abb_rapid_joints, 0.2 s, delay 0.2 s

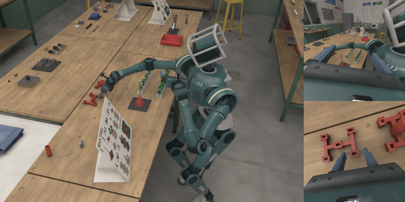R joints 64 53 -63 78 -136 73 61, 618 -453 36, 47 -34 -81, -60 -80 -1, 52. L joints 65 33 -13 117 -52 71 -25, 310 74 442, -20 -98 -7, -95 21 -22, 110. Torso joints 353. Base. Camera 917 1317 1283, -29 -75 -60, -93 36 1
T_ROB_R: MoveAbsJ [63.9,53.5,-62.7,77.7,-136.3,73.1,60.9], vmax, fine, tool0;
T_ROB_R: g_MoveTo 52.4;
T_ROB_L: MoveAbsJ [64.9,33.1,-13.1,117.0,-52.4,71.2,-25.1], vmax, fine, tool0;
T_ROB_L: g_MoveTo 110.0;
Set_torso [353.4];
Set_base [0.0,0.0,0.0];

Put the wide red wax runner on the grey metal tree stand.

T_ROB_R: MoveAbsJ [62.5,52.6,-63.1,75.4,-137.1,70.7,61.0], vmax, fine, tool0;
Set_base [-0.1,0.1,0.0];
